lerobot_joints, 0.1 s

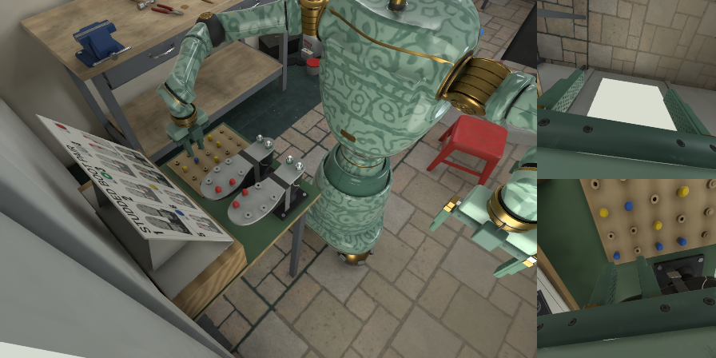R joints 92 44 -83 86 120 -111 -15, 562 -265 139, 0 0 -100, -100 -5 0, 28. L joints 151 77 -122 111 153 -129 80, 407 412 307, 0 0 -100, 0 100 0, 110. Torso joints 268. Base. Camera 804 332 830, -38 -43 -82, -73 69 -2
{"right_j1.pos": 92.0, "right_j2.pos": 43.9, "right_j3.pos": -82.8, "right_j4.pos": 86.4, "right_j5.pos": 119.8, "right_j6.pos": -110.7, "right_j7.pos": -14.9, "right_grip.pos": 26, "left_j1.pos": 151.3, "left_j2.pos": 77.0, "left_j3.pos": -121.8, "left_j4.pos": 111.1, "left_j5.pos": 152.9, "left_j6.pos": -129.3, "left_j7.pos": 79.6, "left_grip.pos": 100, "t1.pos": 268.4, "forward.pos": 0.0, "left.pos": 0.0, "turn_left.pos": 0.0}

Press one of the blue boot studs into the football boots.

{"right_j1.pos": 87.3, "right_j2.pos": 47.8, "right_j3.pos": -83.1, "right_j4.pos": 86.8, "right_j5.pos": 114.4, "right_j6.pos": -104.9, "right_j7.pos": -21.2, "right_grip.pos": 26, "left_j1.pos": 151.4, "left_j2.pos": 76.9, "left_j3.pos": -121.8, "left_j4.pos": 111.2, "left_j5.pos": 153.0, "left_j6.pos": -129.4, "left_j7.pos": 79.7, "left_grip.pos": 100, "t1.pos": 268.3, "forward.pos": 0.0, "left.pos": -0.1, "turn_left.pos": 0.0}
